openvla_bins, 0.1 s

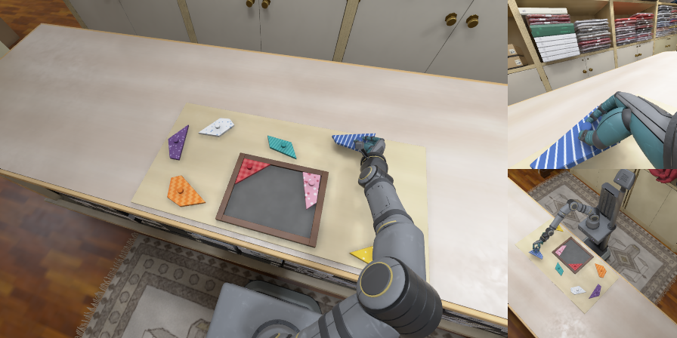R 349 -94 783, -29 -39 87, 92 -38 13, 6, tips 13 25 105, 14 50 106, 5 37 56. Base. Camera 1642, -7 -47 -88

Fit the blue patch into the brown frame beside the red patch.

128 128 128 128 128 128 0 128 128 128 128 128 128 128 128 126 128 128 128
